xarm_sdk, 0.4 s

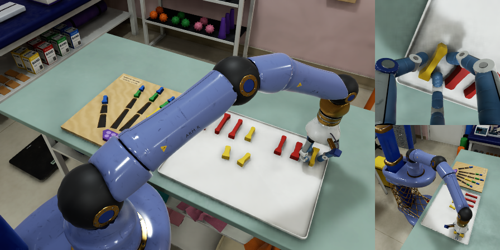R 584 -336 23, 0 0 -100, 1 100 0, 31, tips 0 -24 146, 20 12 147, -20 12 147. Base. Camera -113 -287 741, 62 34 -71, 48 -88 -1
arm.set_servo_cartesian([584.3, -336.4, 23.2, 179.9, -0.2, 179.7])
arm.set_gripper_position(187)
arm.move_thumb(0.0, -24.4, 146.3)
arm.move_index(20.3, 11.7, 146.6)
arm.move_middle(-20.1, 11.6, 146.5)
base.move(0.0, 0.0, 0.0)

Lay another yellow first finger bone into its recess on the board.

arm.set_servo_cartesian([584.3, -336.5, 22.6, 179.9, -0.2, 179.7])
arm.set_gripper_position(119)
arm.move_thumb(0.0, -16.9, 146.2)
arm.move_index(13.3, 7.7, 146.6)
arm.move_middle(-13.1, 7.6, 146.5)
base.move(0.1, 0.2, 0.0)
